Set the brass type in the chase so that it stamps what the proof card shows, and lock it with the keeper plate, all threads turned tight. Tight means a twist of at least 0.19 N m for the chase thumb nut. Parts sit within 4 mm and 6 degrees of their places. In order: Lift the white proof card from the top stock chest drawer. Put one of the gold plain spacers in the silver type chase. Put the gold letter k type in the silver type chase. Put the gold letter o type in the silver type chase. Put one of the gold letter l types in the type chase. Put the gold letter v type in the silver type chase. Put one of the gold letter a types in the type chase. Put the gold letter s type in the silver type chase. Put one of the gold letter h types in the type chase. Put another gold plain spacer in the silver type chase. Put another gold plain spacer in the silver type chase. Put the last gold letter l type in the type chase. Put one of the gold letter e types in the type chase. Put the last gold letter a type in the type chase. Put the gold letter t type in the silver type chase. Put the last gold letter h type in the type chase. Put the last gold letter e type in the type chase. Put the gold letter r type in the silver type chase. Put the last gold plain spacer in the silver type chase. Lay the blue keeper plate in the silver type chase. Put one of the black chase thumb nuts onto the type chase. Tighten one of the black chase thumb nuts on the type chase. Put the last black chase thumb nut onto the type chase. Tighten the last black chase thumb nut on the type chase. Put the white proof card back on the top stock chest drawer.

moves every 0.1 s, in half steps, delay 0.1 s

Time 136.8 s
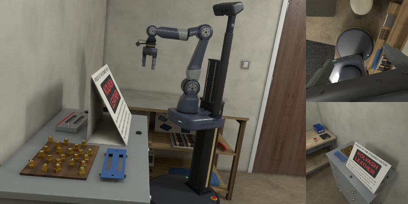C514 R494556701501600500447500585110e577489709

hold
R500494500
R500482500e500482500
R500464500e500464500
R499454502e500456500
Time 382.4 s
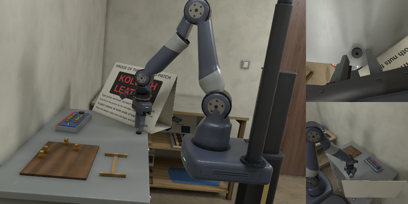C514 R493606540500600500458500591038e541477527

R502520500
R504516500
R502510500
R502506502500500502477
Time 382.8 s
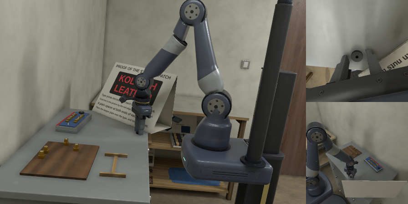C514 R493610540500600500458501591038e538478528

hold
hold
hold
hold
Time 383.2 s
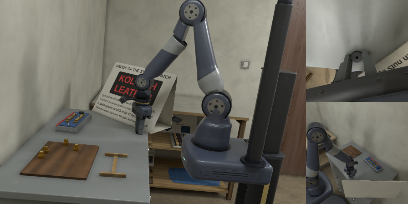C514 R493611540500600500458500591024e537478529

hold
R502500500
R502490500
R504476500
R504460500
R500454500500498500500
R486460499500486500500
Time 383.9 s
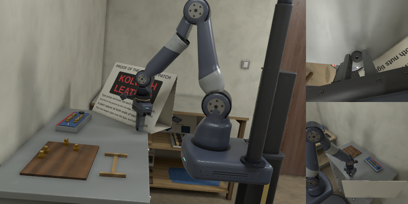C514 R493606540499600500458500591024e542476527

R468470495500470500500
R443482489500444498500
R419488482500422500500
R405494480500410500500
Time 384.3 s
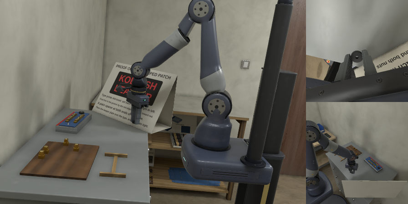C514 R486598539500600500437500578024e543476526

R399498479500404502500
R399500479500402502500
R399500479500402502500
R399500481500402502500
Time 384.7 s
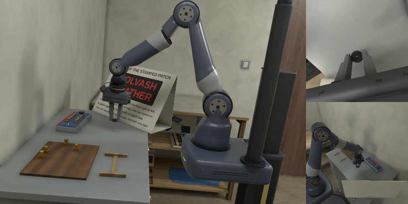C514 R464597534501600500401501517024e529482525

R399500479500402502500
R401502478500404502500
R399502479500402502500
R403502480500404502500
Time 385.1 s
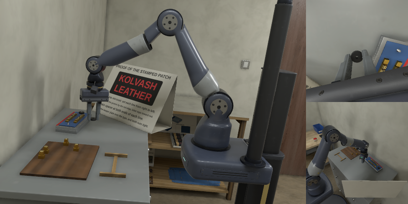C514 R441597529501600500415501447024e514491523

R411500482500412502500
R435500487500436502500
R460502492500458502500
R484506497500480502500
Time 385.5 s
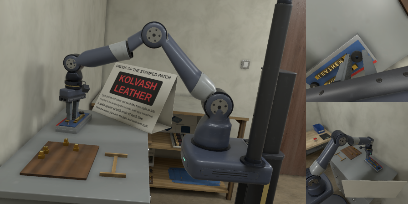C514 R421598525501600500463500407024e502503522

R498512500500494500500
R502510502
R504508502
hold
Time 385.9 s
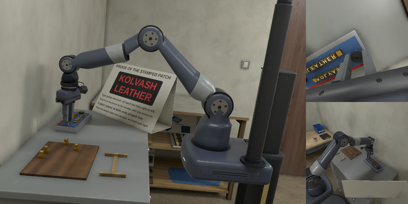C514 R419599525500600500472500404024e499506522

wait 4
R504500500
hold
hold
hold
R504502502
R504506504
R504508504
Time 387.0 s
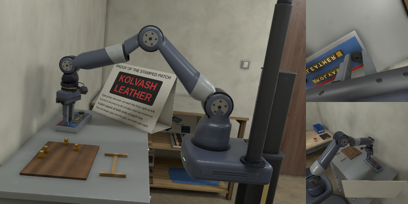C514 R419600525500600500472500404024e500506522

R504510502
R504508500
R504508500
R504506500
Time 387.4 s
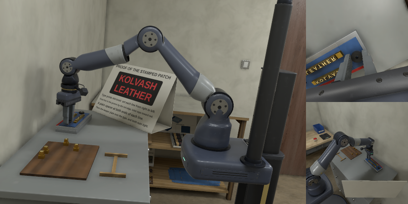C514 R419601525500600500472500404024e499506522

R504506502
hold
hold
hold
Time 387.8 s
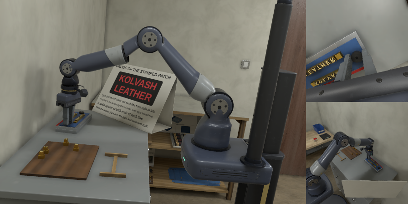C514 R419602525500600500472500404024e499507522

R504500502500528500500
R504502502500560500500
R504502502500588500500
R504502502500606500500
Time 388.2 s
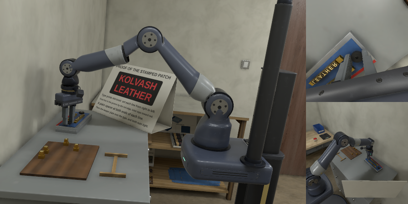C514 R419603525500600500444500417024e499507522

R504500502500614500500
R504500502500616500500
R506500502500614500500
R506500502498618500500
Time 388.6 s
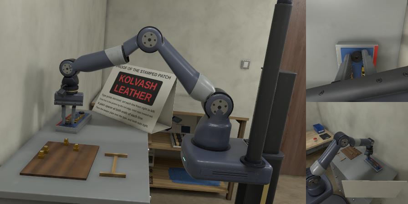C514 R419603525500600500401500488024e499507522

R506500502498616500500
R506500500500614500500
R506500500500616500500
R506500500500618500500
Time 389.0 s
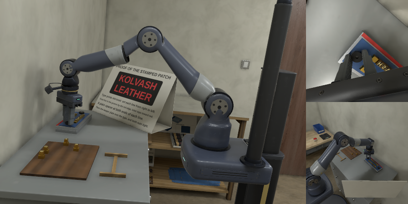C514 R419603525500600500428500569024e499506522

R506500500498616500500
R506500500498614500500
R506500500498614498500
R506500500498616498500
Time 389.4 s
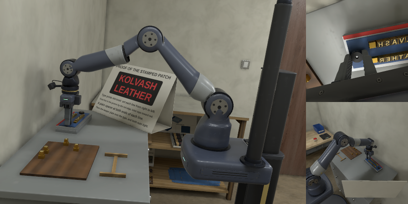C514 R419603525500600500507500600024e499506522

R504500498498618500500
R504500498498614500500
R504500498498614500500
R504500500498614500500
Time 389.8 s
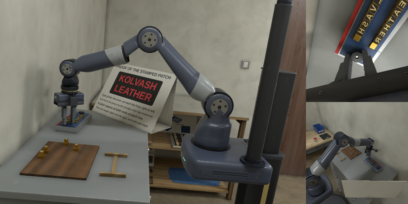C514 R419603525500600501582499558024e499507522

R504500500498614500500
R504500500498616500500
R502500500498616502500
R502500500498618502500
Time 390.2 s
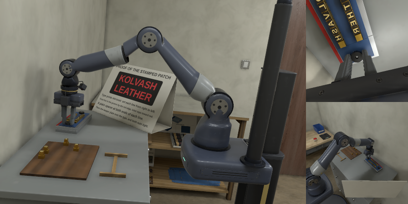C514 R419603525501600500597500475024e499507522

R502500500498618500500
R502500500500612500500
R502500500500594500500
R502500502500572500500
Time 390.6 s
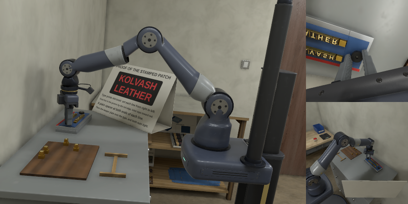C514 R419603525500600500544500410024e499507522

R502500502500540502500
R502500500500514502500
hold
hold
